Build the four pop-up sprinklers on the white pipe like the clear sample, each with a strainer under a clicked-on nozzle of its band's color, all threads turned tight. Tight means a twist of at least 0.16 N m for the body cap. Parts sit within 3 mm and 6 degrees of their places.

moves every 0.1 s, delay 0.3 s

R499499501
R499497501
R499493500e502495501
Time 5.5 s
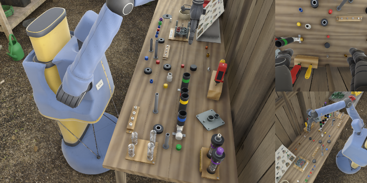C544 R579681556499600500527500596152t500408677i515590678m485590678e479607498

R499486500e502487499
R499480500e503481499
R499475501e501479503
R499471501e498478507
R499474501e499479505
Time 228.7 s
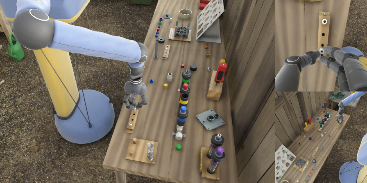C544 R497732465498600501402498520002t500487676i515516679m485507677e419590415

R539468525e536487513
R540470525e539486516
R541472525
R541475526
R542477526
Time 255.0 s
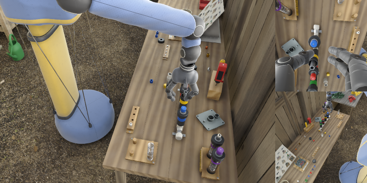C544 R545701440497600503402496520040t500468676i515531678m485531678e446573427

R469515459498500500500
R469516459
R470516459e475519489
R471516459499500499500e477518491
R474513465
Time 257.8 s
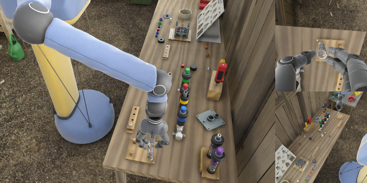C544 R514726395497600501402497519026t500475676i515524678m485523678e421587416

R500497501t500502500i500499500m500499500e509498503
R500492502t500507498i500497499m500497499e505499501
R499484502t500512496i500494498m500494498
R497473501t500512495i500493497m500492497
R500458501t500511496i500491497m500490497
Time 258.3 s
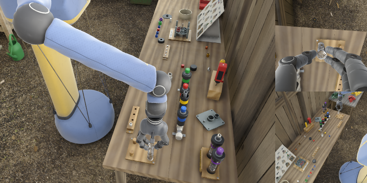C544 R514725395497600501402497519021t500477677i515521678m485520678e421586416

R501450505
R504446510
R510446519i500491497
R516450526e515483505
R522458534e521483507
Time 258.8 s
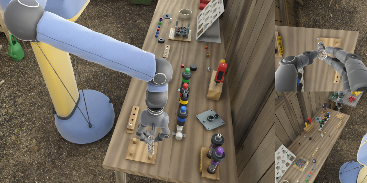C544 R514707396498600501402498519018t500480676i515520678m485520678e415580414

R526464539e527485509
R528471544e531485511
R529476546e534484513
R530481547e537485515
R530485547e537482517
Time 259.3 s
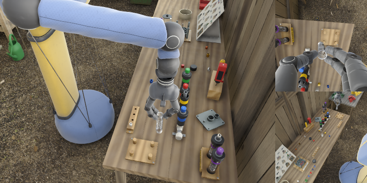C544 R525684412498600500402498519018t500480676i515520678m485520678e423571417

R530489547e538482519
R530490549
R531493548
R530495547
R526497542
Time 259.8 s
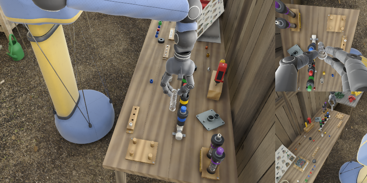C544 R542677437497600500402497519018t500480676i515520678m485520678e442562426

R521498535e528499517
R515499525e520499513
R509498516
R504498508
hold
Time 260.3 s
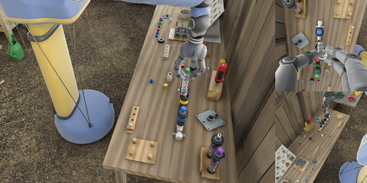C544 R557676458497600500402497519018t500480676i515520678m485520678e457560435

R499498501
hold
hold
R499500502501500500500
R499503502
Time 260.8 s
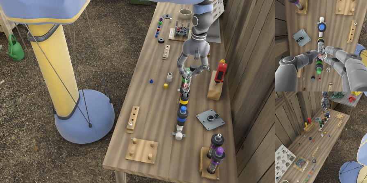C544 R559676460497600501402497519018t500480676i515520678m485520678e459560436

R499507501
R499510501500500501500
R499515501
R499519502
R499525502
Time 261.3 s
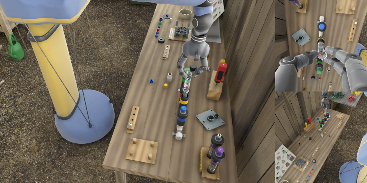C544 R559678461497600502402497519018t500480676i515520678m485520678e459561436

R499530501500500499500
R499534501e507517502
R498534501
R499534502
R499532502
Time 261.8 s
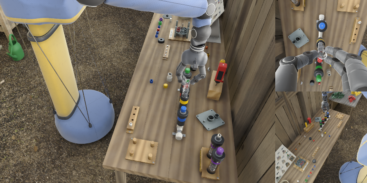C544 R559692460496600502402496519018t500480676i515520678m485520678e462569437

R499522501
R499512501
hold
hold
hold
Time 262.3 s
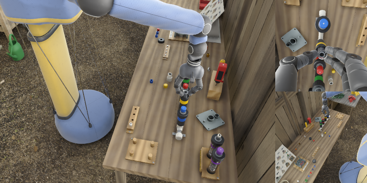C544 R559709461496600502402496519018t500480676i515520678m485520678e464577438

hold
Rt500508497i500493498m500493497
Rt500503499i500498499m500498499
R499497501t500499500i500501500m500501500
R499494502t500498500i500502500m500502500
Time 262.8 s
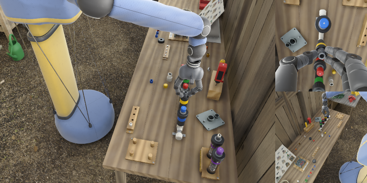C544 R559709461497600502402496519018t500480676i515520678m485520678e464577437

R499486503t500497500i500503500m500503500
R498476505t500496500i500504500m500504500
R497466516500501500500t500488500i500513500m500513500
R497461530t500481500i500520500m500520500e502482504
R496466543500501501500t500481500i500518500m500519500e509484509
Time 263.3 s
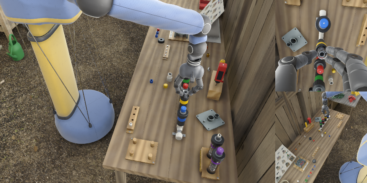C544 R559704461497600502402497519025t500476676i515524678m485523678e463574437

R496475550500501501500t500488500m500512500e513491511
R496485554500501501500e515496512
R495491554500501500500e516498513
R495494555500502500500e518501514
R495497555e519502515
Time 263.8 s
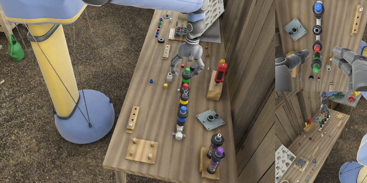C544 R557690483497600501402497522066t500455676i515544678m485544678e466567440

R494500556501501500500e521502518
R494501556500501500500
R495502556500501500500
R495504556500501500500
R495506555501502500500e524506524
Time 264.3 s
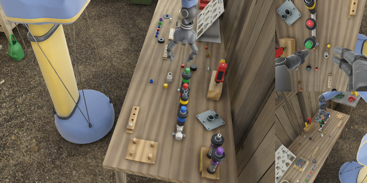C544 R555689512497600501403497524067t500455676i515544678m485544678e477566449

R495507554501502499500
R495508554
R494509555500501500500
R495509556500501500500
R495510555500501499500e525510534
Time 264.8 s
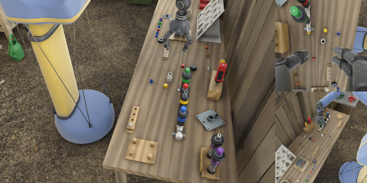C544 R553693541498600501404498527067t500455676i515544678m485544678e490569462

R495512554500502499500e524511535
R495512554e523513536
R495513553501501500500e521515535
R495513553501501500500e520516536
R495514553500501499500e520515540
